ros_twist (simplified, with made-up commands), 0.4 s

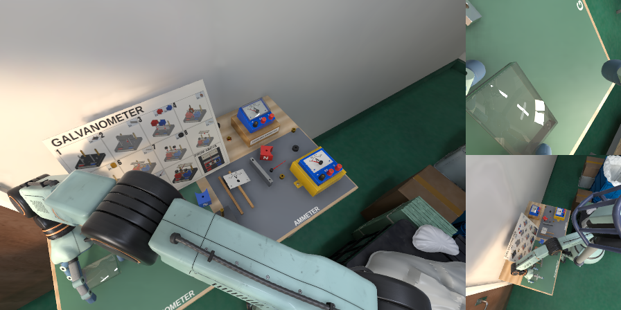R 94 553 37, -61 -28 -74, -70 63 34, 115, tips 0 -66 147, 57 33 147, -57 33 146. Base. Camera 40 205 678, 53 -3 -85, -7 -100 0

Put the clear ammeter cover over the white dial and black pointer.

twist: {linear: {x: 0.000, y: 0.000, z: 0.000}, angular: {x: 0.00, y: 0.00, z: 0.00}}
gripper: {position: 0.101}
thumb: {thumb_x: 0.000, thumb_y: -0.009, thumb_z: 0.000}
index: {index_x: -0.013, index_y: -0.008, index_z: 0.000}
middle: {middle_x: 0.004, middle_y: -0.003, middle_z: 0.000}
cmd_vel: {linear: {x: 0.000, y: 0.000}, angular: {z: 0.000}}
